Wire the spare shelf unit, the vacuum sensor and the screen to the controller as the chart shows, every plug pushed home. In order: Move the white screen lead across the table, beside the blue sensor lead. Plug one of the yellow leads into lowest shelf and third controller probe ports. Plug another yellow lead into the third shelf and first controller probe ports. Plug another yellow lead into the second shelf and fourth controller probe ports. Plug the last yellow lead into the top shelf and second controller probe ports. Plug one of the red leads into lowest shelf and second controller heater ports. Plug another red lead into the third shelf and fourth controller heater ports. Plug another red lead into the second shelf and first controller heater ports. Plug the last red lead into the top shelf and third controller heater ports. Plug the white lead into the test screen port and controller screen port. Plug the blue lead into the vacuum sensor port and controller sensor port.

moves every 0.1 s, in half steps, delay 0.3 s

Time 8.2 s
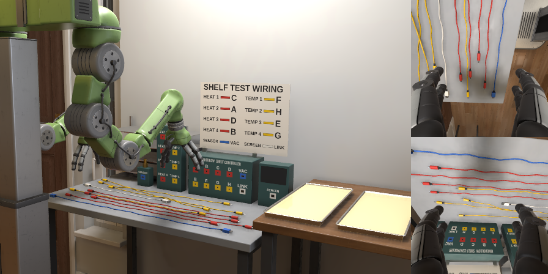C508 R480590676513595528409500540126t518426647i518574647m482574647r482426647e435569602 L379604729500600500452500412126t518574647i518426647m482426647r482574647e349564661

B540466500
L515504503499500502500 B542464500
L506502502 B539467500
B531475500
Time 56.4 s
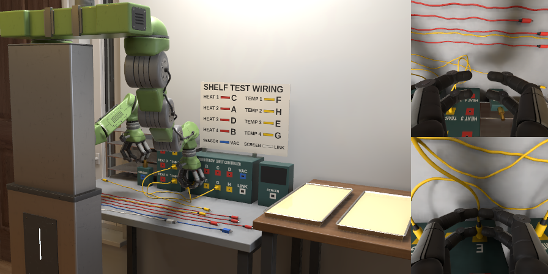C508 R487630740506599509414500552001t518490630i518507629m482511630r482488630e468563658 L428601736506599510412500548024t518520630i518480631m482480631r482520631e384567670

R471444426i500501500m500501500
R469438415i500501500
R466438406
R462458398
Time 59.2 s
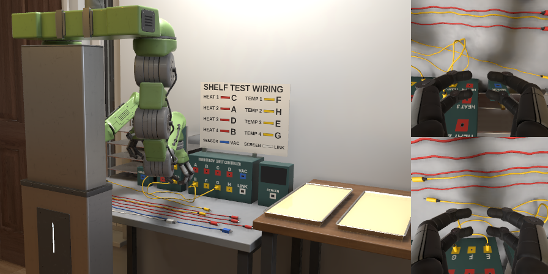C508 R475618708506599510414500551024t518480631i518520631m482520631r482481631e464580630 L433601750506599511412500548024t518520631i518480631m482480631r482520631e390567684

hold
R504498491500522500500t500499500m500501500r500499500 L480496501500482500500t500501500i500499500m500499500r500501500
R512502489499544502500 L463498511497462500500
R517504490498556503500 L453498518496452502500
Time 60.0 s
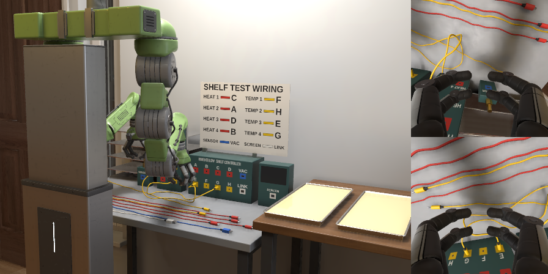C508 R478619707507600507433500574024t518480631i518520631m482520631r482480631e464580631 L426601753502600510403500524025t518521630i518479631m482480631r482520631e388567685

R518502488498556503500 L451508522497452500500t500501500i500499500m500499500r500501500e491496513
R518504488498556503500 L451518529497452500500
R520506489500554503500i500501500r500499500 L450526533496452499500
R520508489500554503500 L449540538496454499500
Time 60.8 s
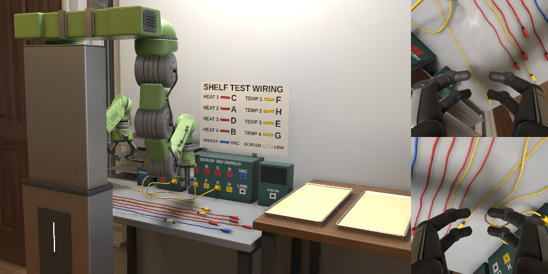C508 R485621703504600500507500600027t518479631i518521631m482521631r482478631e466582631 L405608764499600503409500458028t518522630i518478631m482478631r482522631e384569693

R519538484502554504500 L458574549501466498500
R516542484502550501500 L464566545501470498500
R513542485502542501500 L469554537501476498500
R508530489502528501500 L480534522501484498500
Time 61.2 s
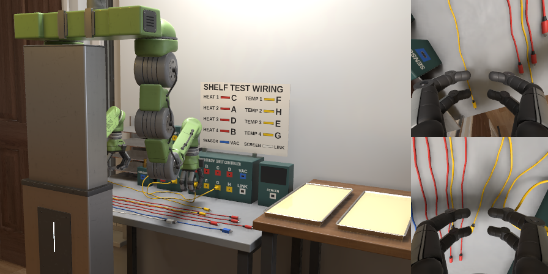C508 R489625701502600499541500591027t518479631i518522631m482521631r482478631e466583630 L397621773499600500423499437028t518522630i518478631m482478631r482522631e382572698

R506514492502514501500 L489516509503492500500
L496504502
R501500496
L501500498
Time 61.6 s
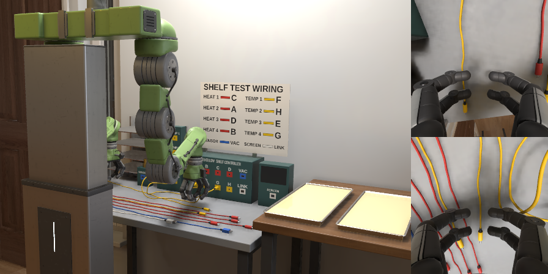C508 R492633698500600500566500575027t518479631i518522631m482521631r482478631e466585627 L390633781500600499436499423028t518522630i518478631m482478631r482522631e380572705

hold
hold
hold
hold
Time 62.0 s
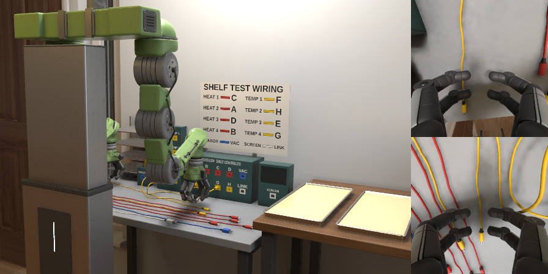C508 R492633698500600500567500574027t518479631i518522631m482521631r482478631e466585627 L390633782500600500436500423028t518522630i518478631m482478631r482522631e380572705

hold
L502498497
R501500498
hold
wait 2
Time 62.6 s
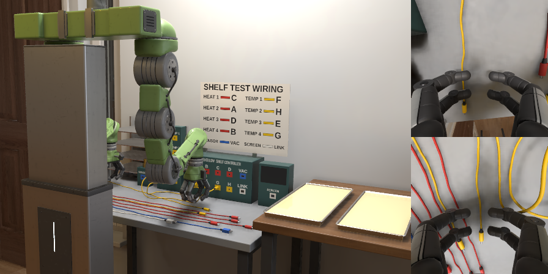C508 R492634698500600500567500574027t518479631i518522631m482521631r482478631e466585627 L390634782500600500436500423028t518522630i518478631m482478631r482522631e381572705

R515508486t500501500i500499500m500499500r500501500 L489504526t500495500i500505500m500505500r500495500
R531516473t500503499i500495498m500495498r500505498 L478510553500502500500t500497499i500504498m500504498r500496498
R536522469t500502500i500498500m500498500r500502500 L472512571t500498500i500502500m500502500r500498500
R530522475t500502499i500496499m500497499r500504499 L473514567500502500500i500502499m500502499r500498499
R517522483t500505498i500492497m500492497r500508497 L478516556t500497498i500507497m500507497r500493497
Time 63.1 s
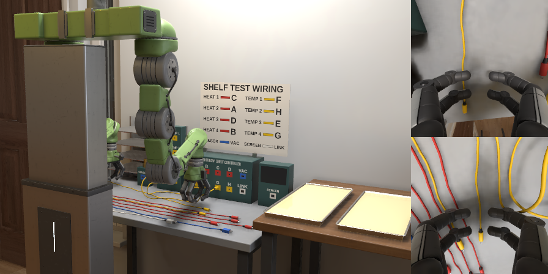C508 R494635696500600500567500574026t518479631i518521631m482521631r482478631e466585625 L389634785500600500436500423024t518520630i518480631m482480631r482520631e380570710

R507518490t500499500i500499500m500499500r500501500 L485518536503502500500t500498500i500502500m500502500r500498500
R502514497t500503499i500495498m500494498r500505498 L491518516t500497499i500504499m500504499r500496499
R500512497t500499501i500504502m500504502r500497502 L498516503t500500501i500498502m500498502r500502502
R500508497 L500510497t500500501
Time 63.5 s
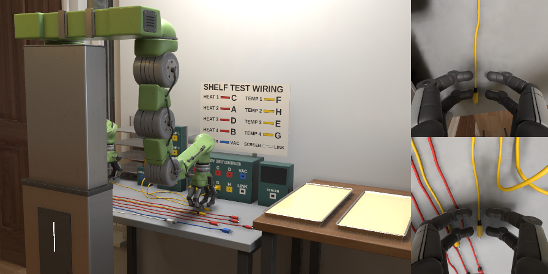C508 R499639693500600500567500574015t518483629i518515629m482515629r482485629e466586623 L384638798500600499435499424017t518517629i518485629m482485629r482515629e379561723

Rr500496502
Rt500499501
Rt500503501i500498501m500498501r500502501 L501500498t500497501i500502501m500502501r500498501
Rt500505501i500496501m500496501r500504501 Lt500495500i500504500m500504500r500496500
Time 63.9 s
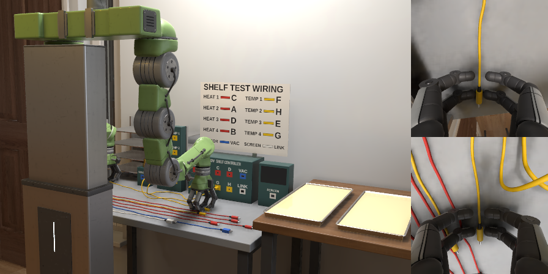C508 R499641692500600500567500574018t518483630i518517630m482516630r482484630e466586623 L383641799500600500434500425016t518516630i518484630m482484630r482516630e379560724

Li500505500m500505500r500495500
Rt500504500i500495500m500495500r500505500 Lt500496500i500505500m500505500r500495500
Rt500503500i500495500m500495500r500505500 Li500505500m500500501r500500501
Rt500503500i500495500m500498500r500500501 Lt500497500i500505500m500499500r500501500
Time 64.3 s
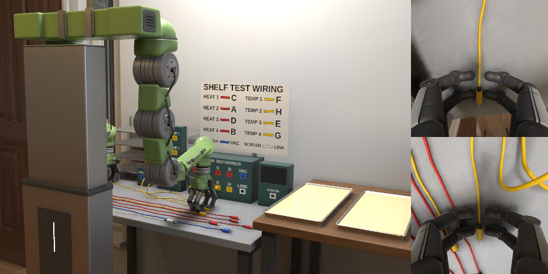C508 R499641692500600500567500574013t518486631i518515631m482515630r482486630e466586623 L383641799500600500434500425010t518513630i518486630m482486630r482513630e379560724

Rt500503500i500495500m500501500r500499500 Lt500497500i500505500
Rt500504500i500495500 Lt500496500i500505500
Rt500504500i500495500 Lt500496500i500505500
Rt500504500i500495500 Lt500496500i500505500
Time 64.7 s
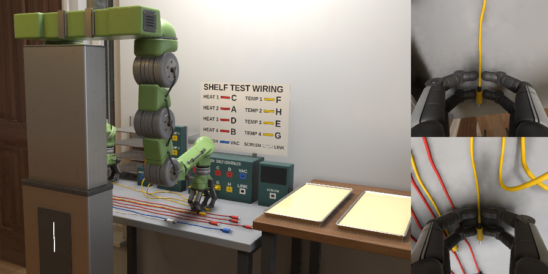C508 R499641693500600500567500574004t518490631i518510631m482512631r482488631e466586623 L383641799500600501434500425002t518510630i518491630m482487631r482513631e379560724

Rt500500499i500499500 Lt500498498i500504497m500504498r500496498
Rt500503497i500493496m500494497r500506497 Lt500494495i500510493m500510495r500490495
Rt500507495i500488492m500488494r500512494 Lt500491493i500515490m500515492r500486492
Rt500510494i500485490m500485492r500515492 Li500515490r500486492
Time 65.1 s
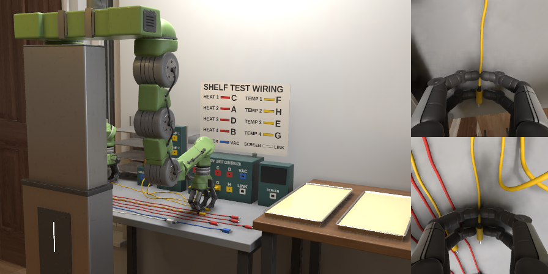C508 R499641693500600500567500574000t518492631i518508631m482513631r482487631e466586623 L383641799500600500434500425000t518508632i518493632m482487631r482513631e379560724

Lt500491494r500487493
hold
R500500497 L501498496
R501492498t500509494 L497486493500502500500
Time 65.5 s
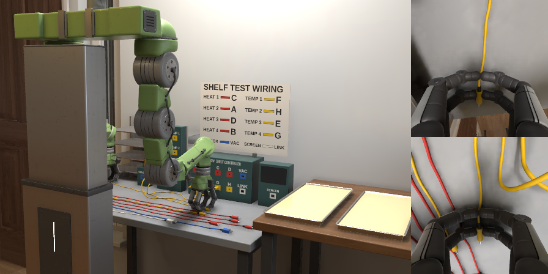C508 R499641693500600500567500574000t519493630i518507630m482511629r482489630e466586623 L383641799500600500434500425000t518508630i518494630m482489629r482511629e379560724

R498482499500496500500i500485491 L495472487500506500500
R496472499501482498500 L488462468502518501500
R491472499500466497500 L483462444502530501500
R491474499498456496500 L485460426502536501500
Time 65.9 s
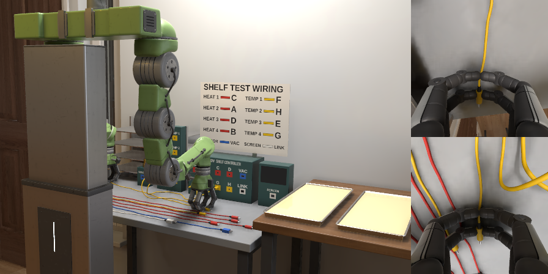C508 R499641693500600500567500574000t519493631i518507630m482511629r482489630e466586623 L383641799500600500434500425000t518507630i518494630m482489629r482511629e379561723

R491476499497454498500 L498456423503540502500
R496478499498454499500 L530456421502540504500
R499482502500454497500 L564456423500540503500
R507484505500454497500 L584454422500538503500
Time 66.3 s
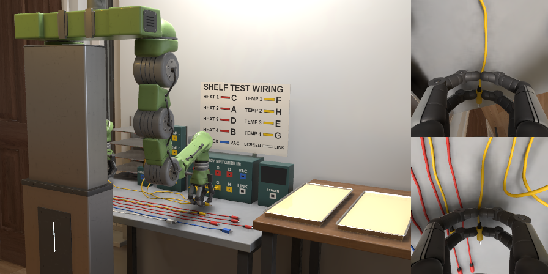C508 R498635693502600500547499588000t519493631i518507630m482511629r482489630e466585623 L380632788500600503420501440000t518507630i518494630m482489629r482511629e377571707

R511486508500454497500 L588454422500538503500
R520488509500454497500 L590454424502538501500
R525490513501454496500 L589454425500538500500
R530492516501454496500 L591452429500536500500
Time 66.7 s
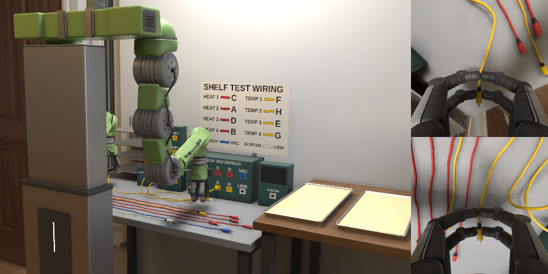C508 R498631694504600500516500599000t519493631i518507630m482511629r482489630e466585625 L393623772499600505407501465000t518507630i518494630m482489630r482511629e381574693

R532494517501454496500 L593452433502536501500
R535494517501454496500 L597454438503538500500
R535492517501454496500 L599454442501538498500
R535492517502454497500 L601454449501538498500
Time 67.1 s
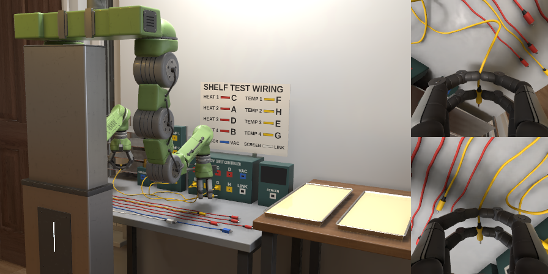C508 R503630696506600501487500599000t519493631i518507630m482511629r482489630e467584627 L409614759499600507401500487000t518507630i518494630m482489630r482511629e384574686

R533494518502456497500 L604452456501538498500
R533498523502454497500 L606452457501536498500
R532500525502454497500e510498514 L603454460501536498500e544464511
R528506529502454497500e517494524 L595470479501534498500
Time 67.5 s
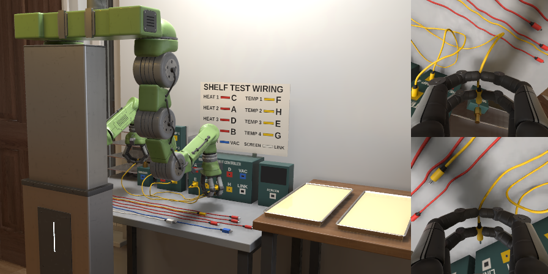C508 R511629701507600504452500587000t519493631i518506630m482511629r482489630e471583632 L432604747501600510401500516000t518507630i518494630m482489630r482511629e390570683

R526510533502456497500 L582484501502530497500
R520512534502462497500 L561502521502522497500
R514510529502470497500 L538510529501514498500
R506506519503480500500 L517510524501508498500
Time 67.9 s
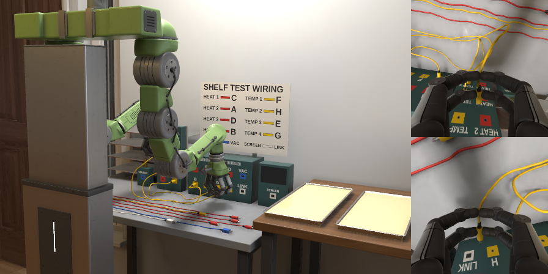C508 R517629706507599508429500570000t519493631i518506630m482511629r482489630e474582636 L450597741504599510407499538000t518507630i518494630m482489630r482511629e397564685

R501502508503488500500 L504504512
L499502502
R498498499 L498498499
hold
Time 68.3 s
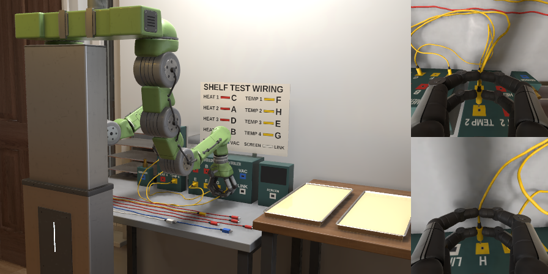C508 R520632712506599510415500552000t519493631i518506630m482511629r482489630e477580640 L460598746505599510413499548000t518507630i518494630m482489630r482511629e404563690

hold
hold
hold
hold
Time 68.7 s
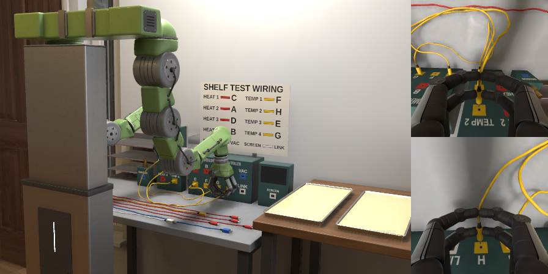C508 R520632712506599511414500551000t519493631i518506630m482511629r482489630e477580640 L460598746506599511413500549000t518507630i518494630m482489630r482511629e404564690

R497498498 L496500499
hold
hold
L498498499
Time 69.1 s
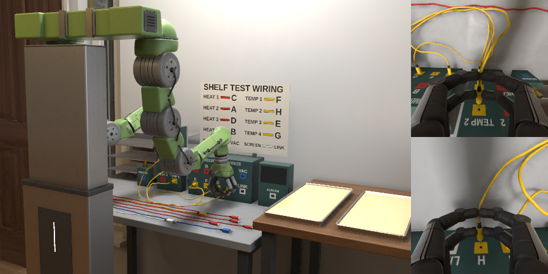C508 R520632713506599511414500551000t519493631i518506630m482511629r482489630e477580640 L460598747506599511413500549000t518507630i518494630m482489630r482511629e404564690

hold
R500498500t500510493i500485490r500514492 Lt500490494i500515490m500514492
R503498507i500484490m500486492 L501498506500502500500r500486492
R507498515 L506498512
R506496516 L507498515i500516490
R505494513 L506496512
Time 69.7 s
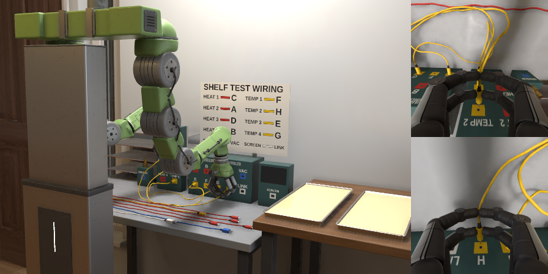C508 R520632713506599511414500551000t519493631i518507631m482511629r482489630e477580640 L460599747506599511413500549000t518507630i518494630m482489630r482511629e404564690

R505494511 L505494511t500490493m500515492
R505490511 L504492508
R506490512 L505490513
R510494517r500515492 L509494518
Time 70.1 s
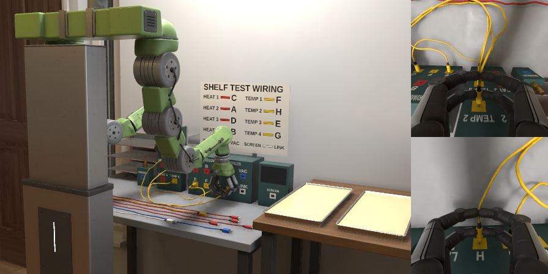C508 R522632716506599511414500551000t519493631i518506631m482510629r482489630e478579643 L461598750506599510413500549000t518507631i518494631m482489630r482511629e406563692

R512496521 L510496521i500517489r500485491
R511494522 L511496522
R511496520 L510496521t500489493
R509496516
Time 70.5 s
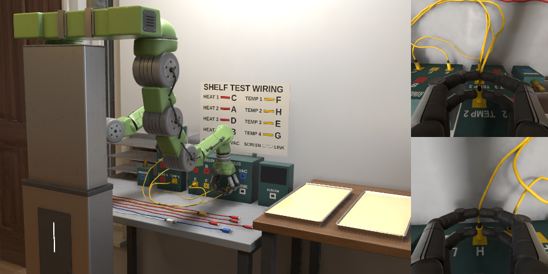C508 R523631718506599511414500551000t519493631i518506631m482510630r482489630e480578646 L463597752506599510413500549000t518508631i518494631m482490630r482511630e408561695

hold
Lm500515491
hold
hold
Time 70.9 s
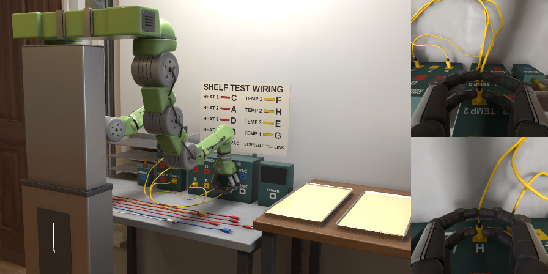C508 R524630719506599511414500551000t519493631i518506631m482510630r482489630e481577647 L463597752506599510413500549000t518508631i518494631m482490630r482511630e408561696

R503498507t500509494i500486491m500488493r500513493 L503498507t500491493i500514490m500513492r500487492
R499498502500500500500t500501497i500496496m500496497r500505497 L500498500t500499496i500504495m500505496r500495496
R498498499t500492499i500508499m500505500r500496500 L498498499t500508499i500492498m500495499r500504499
R496496495t500489501i500512500m500509501r500492501 L495496494t500511500i500487500m500491500r500507500
R491486482t500488501i500514501m500509501r500492500 L485482480t501511501i500486501m500490501r500508501
R481474465t500494501i500508501 L467468463498498499500t500502500i500495501m500497501r500502501
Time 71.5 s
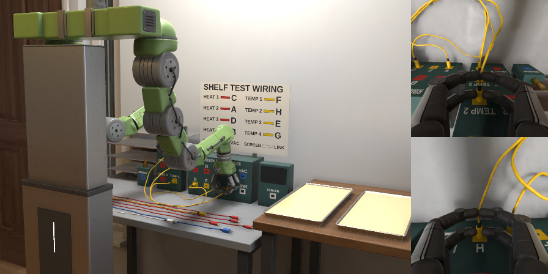C508 R523630719506599511414500551001t519491629i518507630m482511629r482488630e480577646 L463597752506599511413500549001t518510629i518493629m482489629r482512629e408561695

R474466453500510500500t500499500m500502500r500498500 L445462459498484499500t500502501i500497501m500498501r500503501
R470470452497520500500t499500500e490508483 L424470469497470498500t500501500m500499500e453488470
R467482460496532502500e483508479 L413482485497456498500i500498500e447486471
R467492470496542502500t500499500m500501500e484504481 L408494502495446497500t500501500i500498500m500498500r500502500
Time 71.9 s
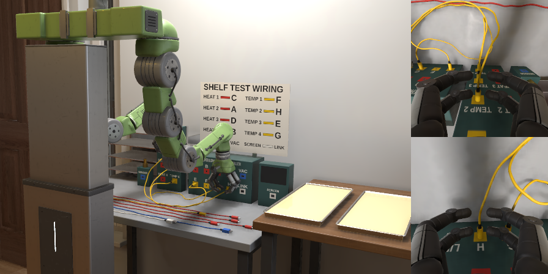C508 R522627715506599511414500551024t519480631i518519631m482520630r482480630e479579643 L460593748507599510412501548020t518518630i518482630m482481630r482518630e405561692

R468502475495546504500 L408498509496442495500t500501500r500501500
R472502481496546502500i500501500r500499500e493504495 L407500511496442495500t500501500r500501500e452490471
R470502479498546503500 L407498508498442496500i500499500e455488471
R472498478498546503500t500499500i500501500e493508493 L405498507498440496500t500501500m500499500r500501500e459492471
